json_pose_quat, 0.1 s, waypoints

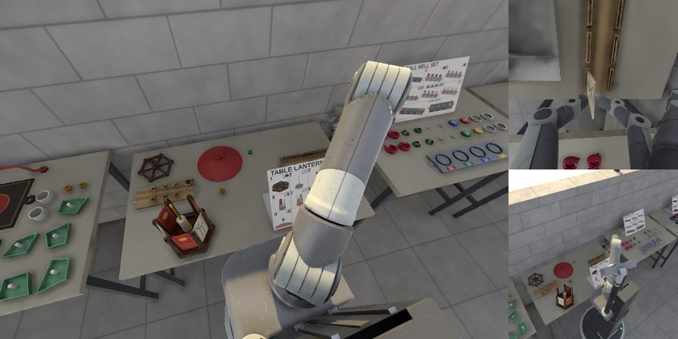R 541 -480 941, 11 -1 -99, 99 -8 11, 17, tips 0 -21 176, 30 125 157, 0 19 178, -30 125 157. Base. Camera 10 132 1681, 55 -19 -81, -33 -95 0
{"arm": {"position": [0.541, -0.480, 0.941], "rotation": [0.041, 0.733, 0.678, 0.039], "gripper": 0.017, "thumb": [0.000, -0.021, 0.176], "index": [0.030, 0.125, 0.157], "middle": [0.000, 0.019, 0.178], "ring": [-0.030, 0.125, 0.157]}, "base": [0.000, 0.000, 0.000]}

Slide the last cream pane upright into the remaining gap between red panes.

{"arm": {"position": [0.541, -0.480, 0.929], "rotation": [0.041, 0.733, 0.678, 0.040], "gripper": 0.007, "thumb": [0.000, -0.016, 0.176], "index": [0.030, 0.124, 0.157], "middle": [0.000, 0.014, 0.178], "ring": [-0.030, 0.125, 0.156]}, "base": [0.000, 0.000, 0.001]}
